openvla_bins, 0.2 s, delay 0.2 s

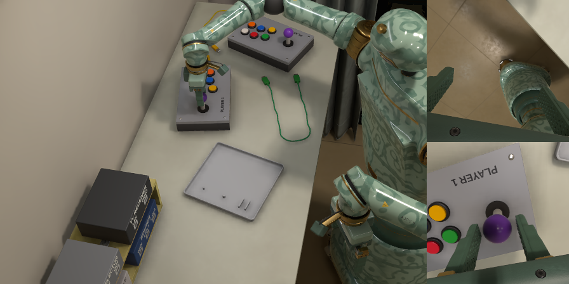R -38 -147 1889, 8 66 75, -10 75 -65, 46. L 298 229 1310, 8 66 75, -26 -71 65, 110. Base. Camera 1426, -8 -66 -75

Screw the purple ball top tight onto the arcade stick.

127 128 129 121 73 65 107 128 128 128 128 128 128 255 128 128 128
